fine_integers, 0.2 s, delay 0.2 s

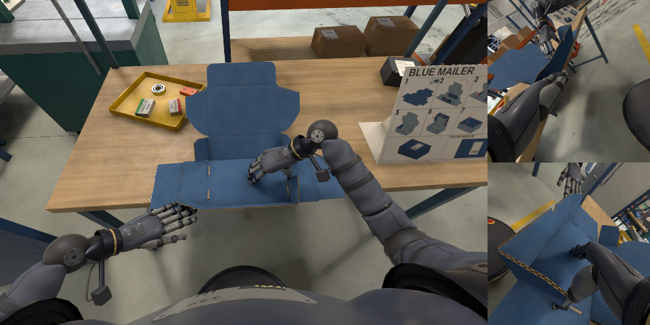R 429 -118 835, 1 3 -100, -1 100 3, 96, tips 15 -13 122, 21 106 124, 4 108 125, -12 107 121, -28 104 102. L 279 196 816, 10 -17 -98, -49 85 -20, 30, tips 56 -104 74, 27 -144 97, 4 -153 102, -17 -145 98, -40 -123 85. Base. Head -5 57. Camera 116 -6 1429, 54 -5 -84, -9 -100 0
42891,-11792,83467,-157,31298,532,9600,1495,-1325,12183,2116,10596,12394,402,10770,12526,-1214,10722,12127,-2805,10417,10234,27865,19644,81612,-7878,29763,-2941,3000,5578,-10355,7402,2696,-14380,9662,441,-15330,10184,-1665,-14459,9769,-3999,-12343,8483,0,0,0,-870,9967

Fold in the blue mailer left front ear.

42901,-11848,82317,-294,31413,579,9052,912,-680,12291,2094,10627,12407,503,10273,12625,-1291,10789,12139,-2835,10381,10185,33630,19349,82889,-4196,30806,-2420,3043,5585,-10351,7403,2686,-14338,9662,467,-15369,10145,-1794,-14523,9690,-3996,-12282,8494,2,1,-3,-863,9969
